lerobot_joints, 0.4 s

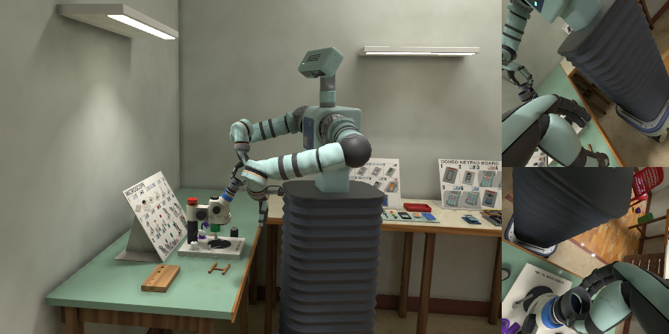R joints 69 29 -61 113 107 -103 -23, 363 16 284, 51 -8 -86, -66 60 -45, 32, tips 13 16 104, 20 62 105, 4 61 105. L joints 9 87 -24 109 143 -83 -66, 301 361 221, 0 0 -100, 21 98 0, 48, tips 13 -9 104, 20 -69 105, 6 -69 105. Torso joints 336. Base. Camera 461 1665 631, -9 -98 -17, -100 9 2
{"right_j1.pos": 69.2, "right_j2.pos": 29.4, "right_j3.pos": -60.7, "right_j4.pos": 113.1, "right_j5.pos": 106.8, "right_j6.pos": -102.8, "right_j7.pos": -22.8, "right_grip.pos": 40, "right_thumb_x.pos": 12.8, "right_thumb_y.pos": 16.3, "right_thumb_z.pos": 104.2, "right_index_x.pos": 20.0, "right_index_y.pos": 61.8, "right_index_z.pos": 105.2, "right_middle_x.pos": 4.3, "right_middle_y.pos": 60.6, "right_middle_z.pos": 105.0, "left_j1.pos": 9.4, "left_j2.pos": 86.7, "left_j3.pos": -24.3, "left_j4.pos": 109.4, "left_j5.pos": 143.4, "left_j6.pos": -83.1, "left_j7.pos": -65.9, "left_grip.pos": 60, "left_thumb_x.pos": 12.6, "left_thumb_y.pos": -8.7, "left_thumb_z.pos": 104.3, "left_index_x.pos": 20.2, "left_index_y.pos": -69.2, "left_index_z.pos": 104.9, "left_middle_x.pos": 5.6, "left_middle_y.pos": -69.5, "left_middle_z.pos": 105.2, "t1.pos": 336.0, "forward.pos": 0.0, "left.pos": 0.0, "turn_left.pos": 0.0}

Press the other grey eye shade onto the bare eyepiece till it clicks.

{"right_j1.pos": 68.0, "right_j2.pos": 29.2, "right_j3.pos": -60.5, "right_j4.pos": 112.0, "right_j5.pos": 105.7, "right_j6.pos": -102.8, "right_j7.pos": -24.4, "right_grip.pos": 22, "right_thumb_x.pos": 15.2, "right_thumb_y.pos": 49.3, "right_thumb_z.pos": 92.3, "right_index_x.pos": 18.0, "right_index_y.pos": 45.0, "right_index_z.pos": 100.9, "right_middle_x.pos": 4.3, "right_middle_y.pos": 44.2, "right_middle_z.pos": 98.8, "left_j1.pos": 9.4, "left_j2.pos": 86.8, "left_j3.pos": -24.3, "left_j4.pos": 109.4, "left_j5.pos": 143.5, "left_j6.pos": -83.1, "left_j7.pos": -65.9, "left_grip.pos": 60, "left_thumb_x.pos": 12.8, "left_thumb_y.pos": -9.0, "left_thumb_z.pos": 104.1, "left_index_x.pos": 20.2, "left_index_y.pos": -69.3, "left_index_z.pos": 104.9, "left_middle_x.pos": 5.7, "left_middle_y.pos": -69.4, "left_middle_z.pos": 105.2, "t1.pos": 335.4, "forward.pos": 0.0, "left.pos": -0.1, "turn_left.pos": 0.0}
